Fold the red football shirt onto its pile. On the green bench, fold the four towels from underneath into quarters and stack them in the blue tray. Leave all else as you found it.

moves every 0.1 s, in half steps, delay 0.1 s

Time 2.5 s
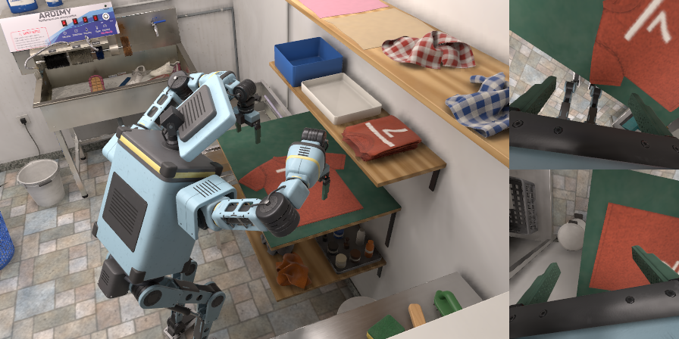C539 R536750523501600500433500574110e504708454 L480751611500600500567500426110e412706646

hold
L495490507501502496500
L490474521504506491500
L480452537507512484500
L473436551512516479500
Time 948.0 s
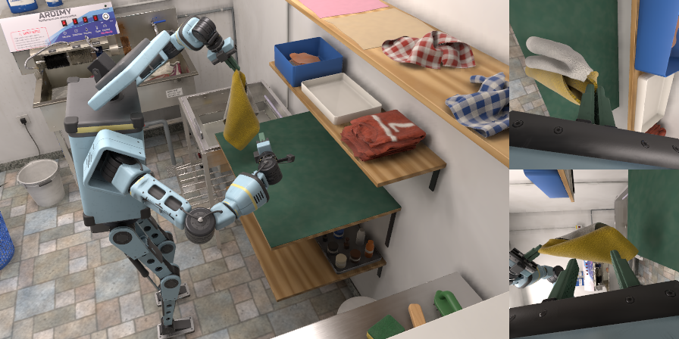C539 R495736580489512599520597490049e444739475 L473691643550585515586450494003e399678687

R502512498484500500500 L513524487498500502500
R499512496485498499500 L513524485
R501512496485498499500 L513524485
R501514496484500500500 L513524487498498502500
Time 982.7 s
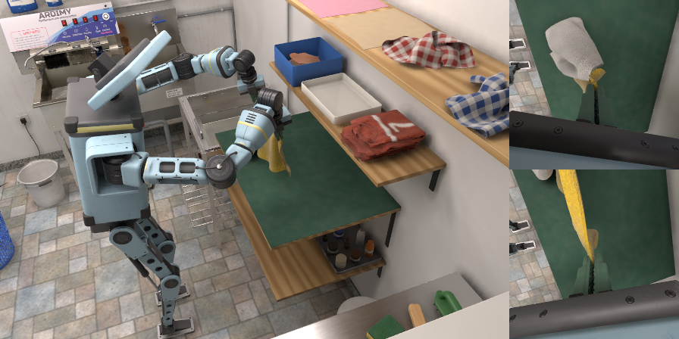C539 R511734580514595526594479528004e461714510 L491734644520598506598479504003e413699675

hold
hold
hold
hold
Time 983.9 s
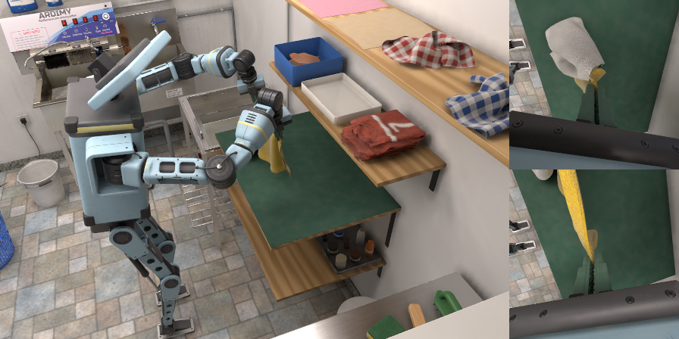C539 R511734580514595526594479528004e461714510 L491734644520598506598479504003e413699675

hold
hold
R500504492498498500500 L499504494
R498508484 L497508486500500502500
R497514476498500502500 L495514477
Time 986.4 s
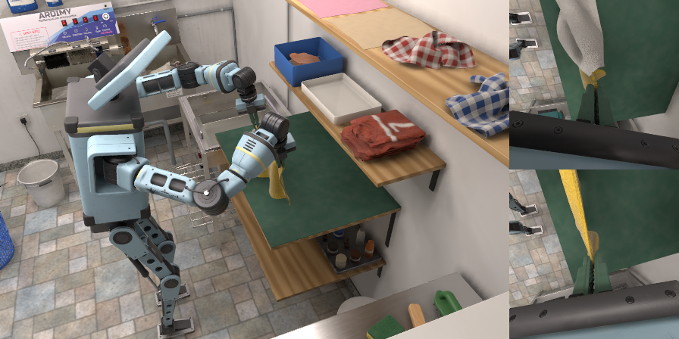C539 R510738543507597524594485529004e454718484 L489738609517599496599484505003e420700657

hold
hold
hold
hold
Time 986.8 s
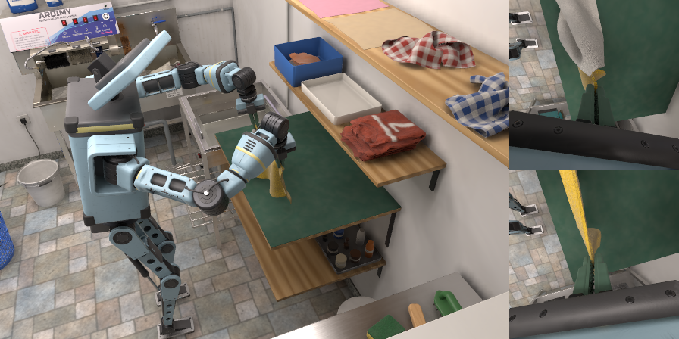C539 R510738543507597524594486529004e454718484 L489738609517598495599484505003e420700657

hold
hold
hold
hold
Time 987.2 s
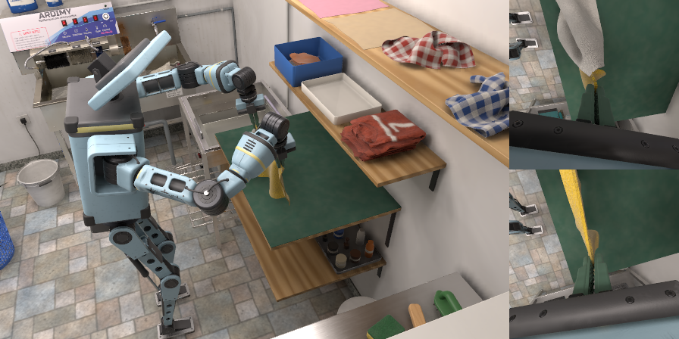C539 R510738543507597524594486529004e454718484 L489738609517598495599484505003e420700657

hold
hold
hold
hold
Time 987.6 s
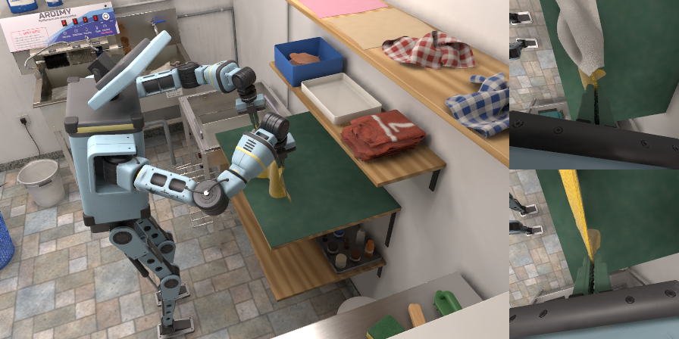C539 R510738543507597524594486529004e454718484 L489738609517598495599484505003e420700657

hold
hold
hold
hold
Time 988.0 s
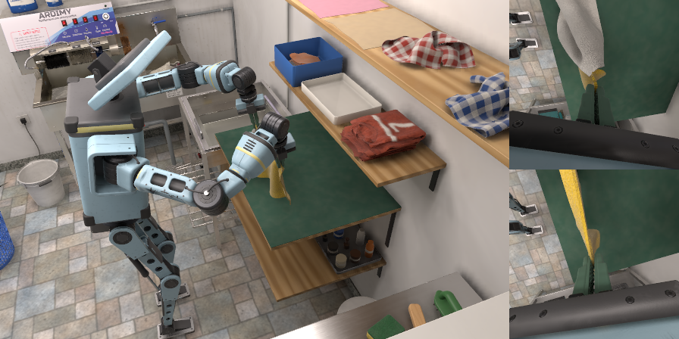C539 R510738543507597524594486529004e454718484 L489738609517598495599484505003e420700657

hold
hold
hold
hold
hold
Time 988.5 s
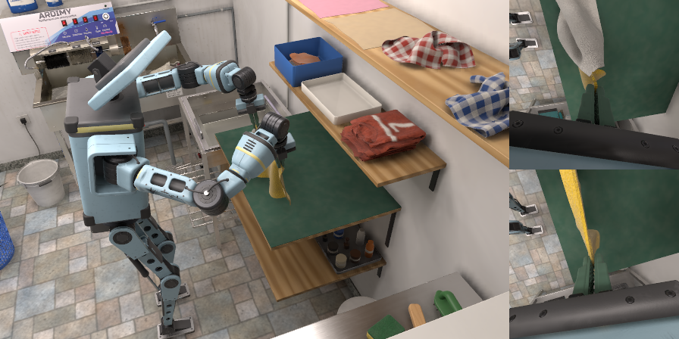C539 R510738543507597524594486529004e454718484 L489738609517598495599484505003e420700657

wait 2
L498500502500500502500
R499506496 L497504503498500502500
R497512495498500502500 L495510503
R490516492 L488516503498500502500
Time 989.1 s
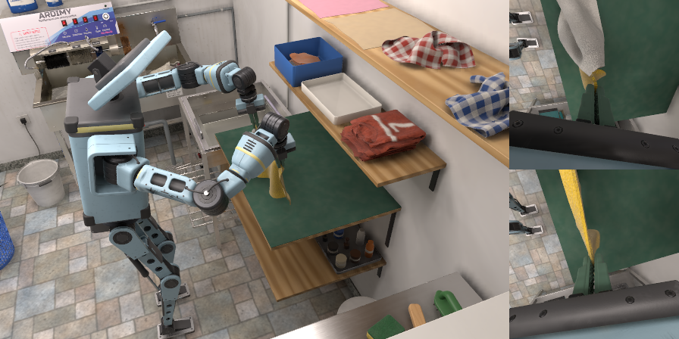C539 R510738543507597524594485529004e454718484 L489738609516599495599484505003e420701657

R485516489499500504500 L482518502497500505500
R481516488497500505500e492498481 L475516499497500505500
R477514487497500505500e491494479 L473512498499500506500
R474510485497500505500e489498480 L471510498499500506500
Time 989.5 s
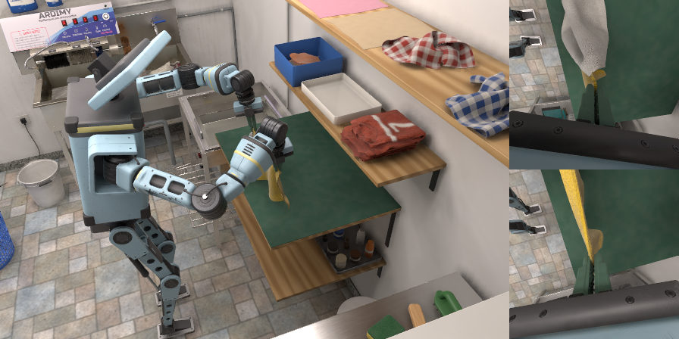C539 R506742542505597524595488530004e453719481 L486742608514599492599486505003e420704660

R472510486497500507500e490502482 L471510498499498506500
R473510488 L471510498499498506500
R475510487497502505500 L470510496499500506500
R475510487497502505500 L470510496
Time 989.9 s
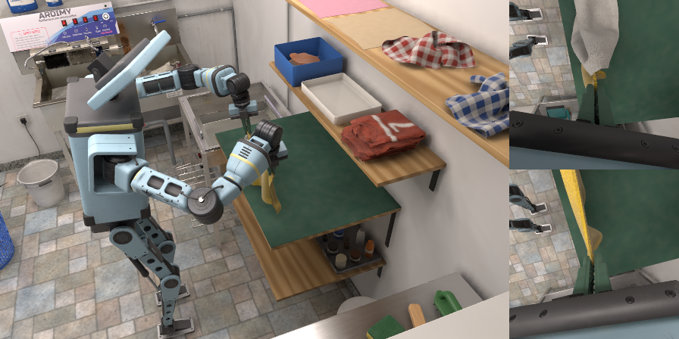C539 R500744540501597523595492530004e450720477 L480744606511599491599490505003e419705663

R475512487497500505500 L471512498501500504500
R475514487 L473514500
R477516487 L475516497501500504500
R477518487 L475516497
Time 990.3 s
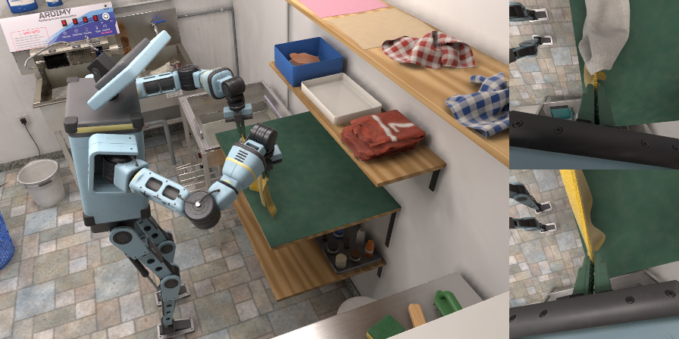C539 R495746538499598522595494530004e448721473 L474746604509599491600492505003e418708665

R477516489498500502500 L475518499
R477518489 L475518499
R479518488 L475518499501500504500
R481520488497502503500 L475520497
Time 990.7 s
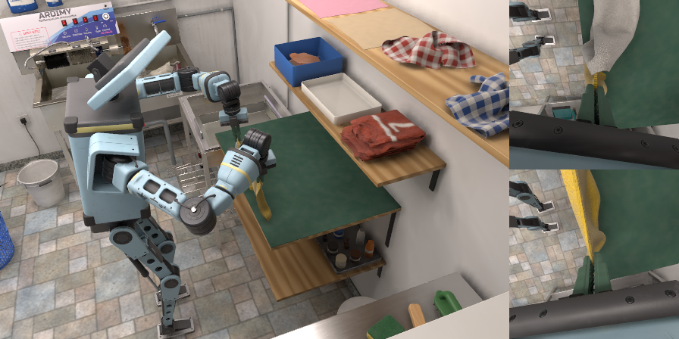C539 R489750537498598522595495530004e445722469 L469750603508599490600492505003e417710667

R481522488 L477522499501500504500
R481522490498500502500 L480522500
R481522490498500502500 L480522500501498504500
R483522489 L477524499e496508509
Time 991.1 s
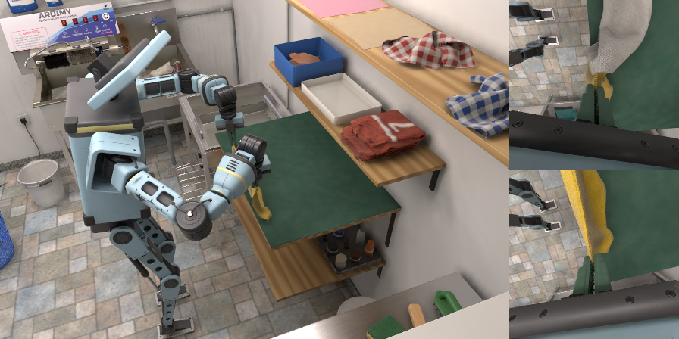C539 R485754535497598522595496530004e442724465 L464754601507599490600494505003e417713668

R483524489497500503500 L479524499501500504500
R481524490 L480524500
R483522489497500503500 L480524500501500504500
R488520490 L484520502
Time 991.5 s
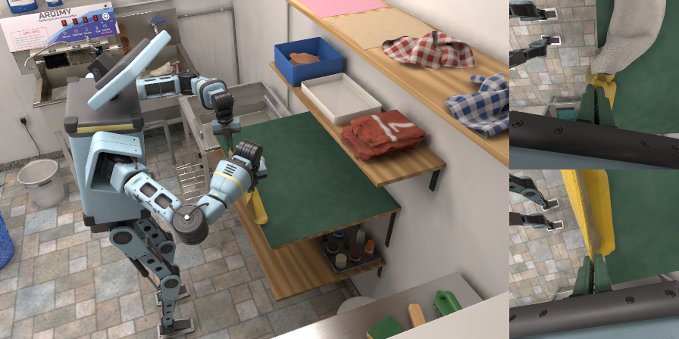C539 R481759534496598521595498530004e440725463 L460759600505599490600495505003e416716670

R492514492498502502500 L488514503501500504500
R496508493 L493508504
hold
R501500496
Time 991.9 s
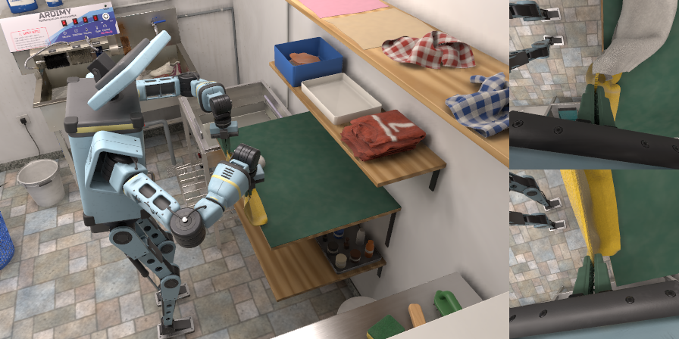C539 R478762533494598521595499530004e438726461 L458762599503599489600497505003e416718670

hold
hold
hold
hold
